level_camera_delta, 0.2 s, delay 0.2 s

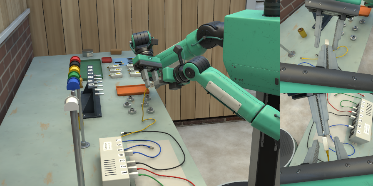R 34 483 1333, 18 69 -70, -80 -32 -52, 35. L 55 470 1310, -60 47 64, 80 33 51, 2. Camera 700, -1 36 93, 100 3 0

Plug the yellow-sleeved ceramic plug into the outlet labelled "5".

R500498504499501500465 L500500500500500500499
